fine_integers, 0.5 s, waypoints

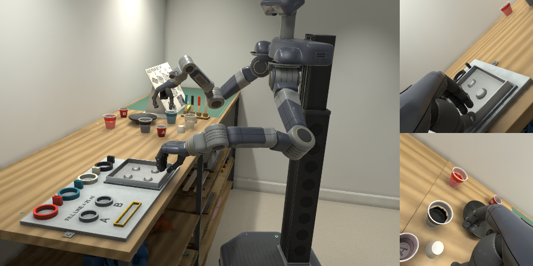R 562 -157 127, 0 0 -100, 91 -41 0, 61, tips 15 9 124, 24 85 126, 7 85 125, -10 40 66, -21 39 60. L 518 447 52, 35 -18 -92, -77 50 -39, 4, tips 15 -37 123, 20 -58 125, 4 -53 125, -12 -50 120, -28 -53 109. Base. Camera 476 1629 538, -5 -96 -29, -100 4 4
56154,-15745,12740,-26327,-17062,-16,6072,1506,887,12423,2371,8454,12560,677,8464,12537,-1008,4024,6572,-2110,3949,5963,51844,44660,5212,-13856,25192,-4880,383,1536,-3681,12307,1951,-5783,12536,400,-5345,12471,-1248,-4997,12046,-2781,-5317,10940,0,0,0

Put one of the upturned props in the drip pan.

56915,-14272,7676,-28371,-13500,-1,6097,1510,855,12419,2373,8387,12559,680,8461,12535,-1012,4023,6547,-2077,3951,5982,48997,33641,13112,-15577,25626,-2830,2193,1468,-2806,12356,2051,-6613,12540,404,-6483,12494,-1255,-6607,12181,-2783,-6752,10941,-21,-9,1
